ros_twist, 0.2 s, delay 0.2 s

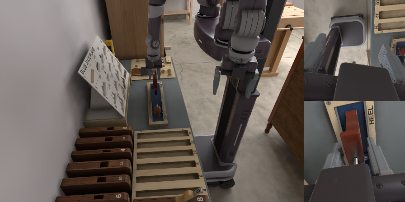R 376 -48 95, 0 -1 -100, -100 0 0, 44. L 132 444 322, 0 -1 -100, 96 -28 0, 94. Base. Camera 400 971 716, 0 -79 -62, -100 4 -5

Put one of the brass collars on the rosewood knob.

right_twist: {linear: {x: -0.003, y: -0.004, z: 0.123}, angular: {x: 0.00, y: 0.00, z: 0.00}}
right_gripper: {position: 0.044}
left_twist: {linear: {x: 0.000, y: 0.000, z: 0.000}, angular: {x: 0.00, y: 0.00, z: 0.00}}
left_gripper: {position: 0.094}
cmd_vel: {linear: {x: 0.000, y: 0.000}, angular: {z: 0.00}}
